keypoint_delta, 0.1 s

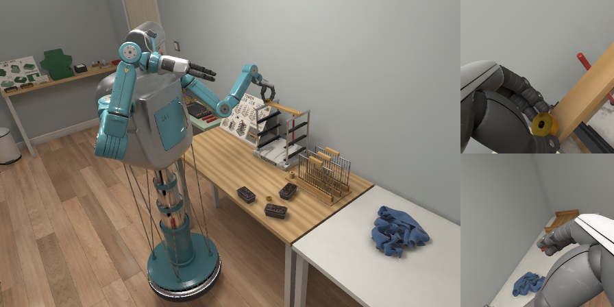R -122 322 1044, 64 49 59, 68 -1 -73, 96, tips 15 -12 123, 21 106 124, 4 106 125. L 167 747 1798, 1 100 -1, -86 0 -51, 28, tips 15 -25 124, 24 -68 125, 6 -68 125. Base. Camera 1871, -4 52 85, 100 8 0

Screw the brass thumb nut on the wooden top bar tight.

R500500500 L501499499519500489481500515t501498499i500500500m500500500 B500500500
